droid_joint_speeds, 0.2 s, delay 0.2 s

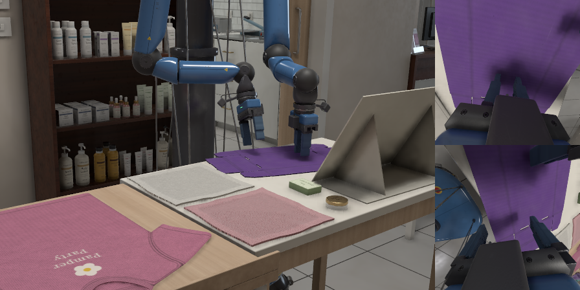R joints -60 -17 107 -24 -82 -17, 296 -22 824, 41 -8 -91, 89 -19 42, 94. L joints -23 4 86 0 -90 -79, 432 68 806, 0 0 -100, -98 20 0, 30. Torso joints 759. Base. Camera 1690 -1088 1272, -80 53 -26, 55 84 2

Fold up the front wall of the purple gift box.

[0.00, 0.00, 0.00, 0.00, 0.00, 0.00, 0.00, -0.01, -0.01, 0.00, 0.00, 0.01, 0.01, 0.68, 0.000, 0.000, 0.000, 0.00]
